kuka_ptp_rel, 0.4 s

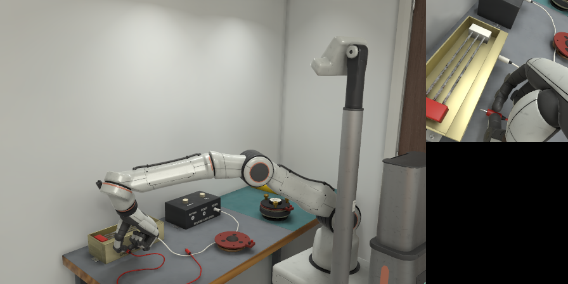R joints -65 53 47 -62 117 116, 452 592 885, 22 25 -94, 12 -97 -23, 0, tips 27 52 155, 29 77 158, 9 65 88, -14 62 79, -32 59 72. Torso joints 415. Camera -605 1065 1489, 77 -60 -20, -62 -79 1

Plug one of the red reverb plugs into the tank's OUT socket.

PTP_REL {A1 1.21, A2 4.09, A3 -7.70, A4 -2.19, A5 7.55, A6 -5.61}
GRIP(0.5)
SET_thumb({thumb_x 1.4, thumb_y 7.9, thumb_z -5.0})
SET_index({index_x 1.4, index_y -6.4, index_z -5.4})
SET_middle({middle_x 0.0, middle_y -1.0, middle_z 0.9})
